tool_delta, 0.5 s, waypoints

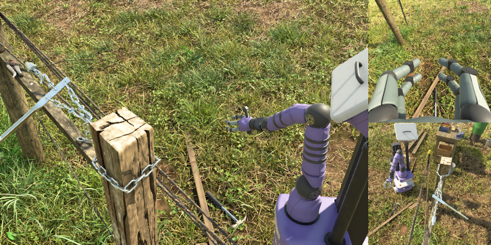R 231 1195 1530, -62 44 65, 75 7 66, 37, tips 18 -27 146, 18 26 147, -18 26 147, -18 -26 147. Camera 1917, -1 61 79, 100 1 0

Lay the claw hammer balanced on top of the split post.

R435503521489478499501t500500501i500500500m500500500r500500500
